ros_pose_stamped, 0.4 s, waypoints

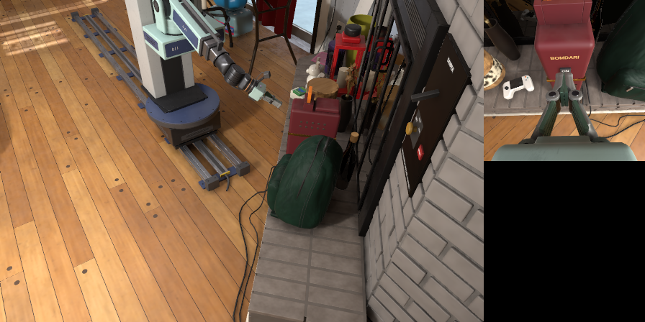R 673 155 317, 62 59 -52, 69 -72 0, 0. Base. Camera 1670 -724 1214, -60 41 -69, 57 82 0
pose: {position: {x: 0.6731, y: 0.1549, z: 0.3173}, orientation: {x: -0.809, y: -0.323, z: -0.455, w: 0.185}}
gripper: {position: 0.0000}
base: {forward: 0.0000, left: 0.0000, turn_left: 0.000}

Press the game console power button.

pose: {position: {x: 0.6705, y: 0.1525, z: 0.3016}, orientation: {x: -0.823, y: -0.330, z: -0.430, w: 0.171}}
base: {forward: 0.0002, left: 0.0000, turn_left: 0.000}
